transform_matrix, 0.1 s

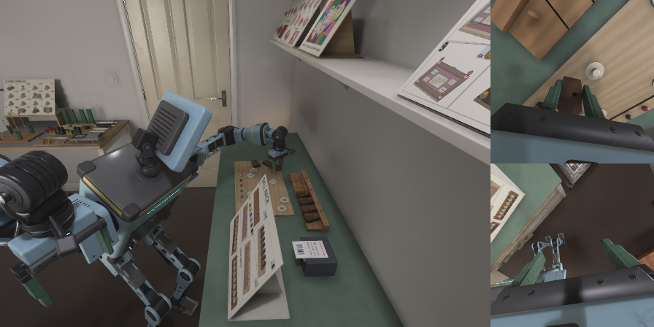R 375 -381 385, 0 0 -100, 0 -100 0, 110. L 399 634 76, -1 1 -100, -43 -90 0, 38. Base. Camera 794 -489 793, -41 76 -51, 88 47 0
right matrix: 1.000 0.001 0.002 0.375 0.001 -1.000 -0.001 -0.381 0.002 0.001 -1.000 0.385; gripper: 0.110
left matrix: 0.904 -0.428 -0.008 0.399 -0.428 -0.904 0.007 0.634 -0.010 -0.002 -1.000 0.076; gripper: 0.038
base: 0.000 0.000 0.000

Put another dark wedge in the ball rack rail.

right matrix: 1.000 0.001 0.001 0.376 0.001 -1.000 -0.001 -0.381 0.001 0.001 -1.000 0.385
left matrix: 0.988 -0.154 -0.016 0.452 -0.154 -0.988 0.015 0.618 -0.018 -0.012 -1.000 0.090; gripper: 0.029
